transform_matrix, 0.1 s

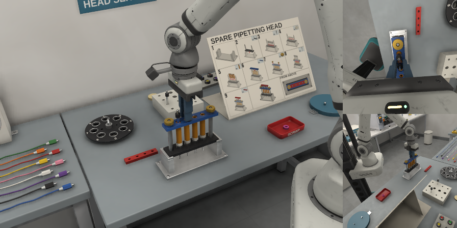R 468 -136 172, 0 0 -100, 69 -73 0, 16. Base. Camera 234 622 665, 29 -80 -52, -95 -31 -6
matrix: 0.726 0.687 0.002 0.468 0.687 -0.726 -0.002 -0.136 0.000 0.003 -1.000 0.172; gripper: 0.016
base: 0.000 0.000 0.000

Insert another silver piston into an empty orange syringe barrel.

matrix: 0.726 0.687 0.002 0.468 0.687 -0.726 -0.002 -0.136 0.000 0.003 -1.000 0.173; gripper: 0.028
